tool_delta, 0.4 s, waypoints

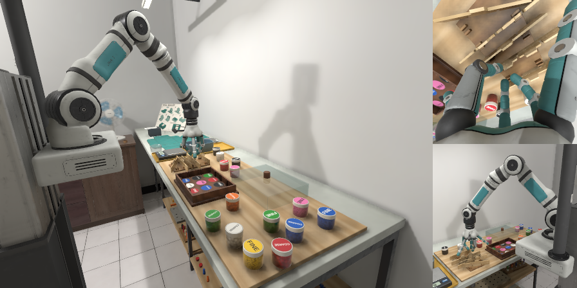R -132 315 1055, 0 100 0, 89 0 45, 22, tips 0 -19 147, 113 -36 129, 11 15 146, -11 15 146, -113 -37 129. Base. Camera 1264, -1 25 97, 100 4 0

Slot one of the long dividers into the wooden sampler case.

R504505520500500500493t500506500i500500500m498497501r503497501l500500500 B501500500
